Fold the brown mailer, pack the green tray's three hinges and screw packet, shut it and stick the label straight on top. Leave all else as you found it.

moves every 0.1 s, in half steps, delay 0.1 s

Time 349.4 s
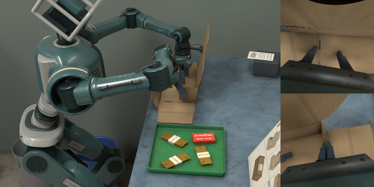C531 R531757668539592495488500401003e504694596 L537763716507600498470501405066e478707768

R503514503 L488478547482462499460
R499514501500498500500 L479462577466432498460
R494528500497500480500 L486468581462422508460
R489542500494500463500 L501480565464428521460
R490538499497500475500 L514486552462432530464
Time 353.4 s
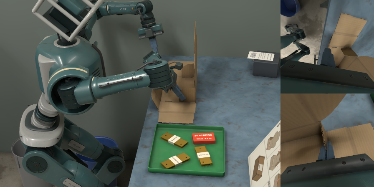C531 R531759668558581492487500401002e504694600 L503742742522594475596474487000e429705794

L518580487
L517552488
L510526496
hold
hold
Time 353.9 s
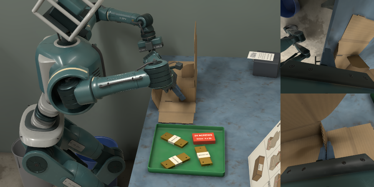C531 R531759668558581492487500401002e504694600 L505757740521595475596475486000e430708794

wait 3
L503502500
hold
hold
L503502500
hold
hold
L535486498
L568470493500498500500e559476487
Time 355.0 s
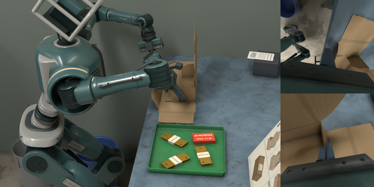C531 R531759668558581492487500401002e504694600 L505757740521595475596475487000e430708794

L572468480
L557472469
L541478454
L530484443
L514492439
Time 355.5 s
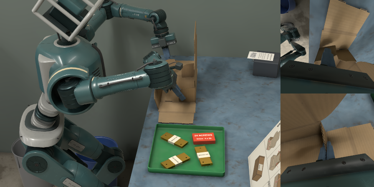C531 R531759668558581493487501401002e504694599 L520750732521595476596475487000e446702789

L502498441
L486506445
L476510452
L472514462
L471516472
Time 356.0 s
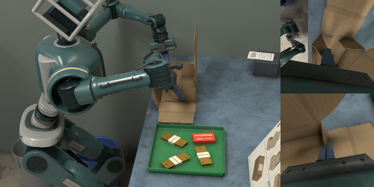C531 R531759668558581492487500401002e504694600 L518750717522595476596475487000e454701785

L478512485
L494506494500500503500e501494499
L523488497502500513500e529482481
L548470496502496521540e553476465
L555454509500478523540e549472464
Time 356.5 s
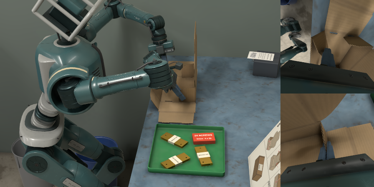C531 R531759668558581492487500401002e504694600 L517749714516596477597480488000e456699784

L553446529500456520540
L541450553500436517540
L528466572502422516540
L519486587502418516540
L515504594502416518540
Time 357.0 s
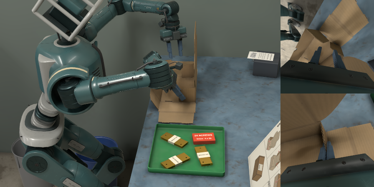C531 R531759668558581492487500401002e504694600 L528738727510598483592497539042e462693779

L512522592503416520538e485502510
L509538586505418518500e490502507
L506562581506418520500e493512507
L503580572506420517500e496522507
L501570551505438513500e497520506
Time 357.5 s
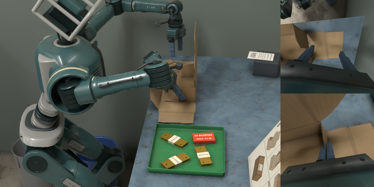C531 R531759668558581492487500401002e504694600 L529748750502600492538507592084e459694782

L501546531503460508500
L502524516502482504500
L502510504501496501500
hold
hold
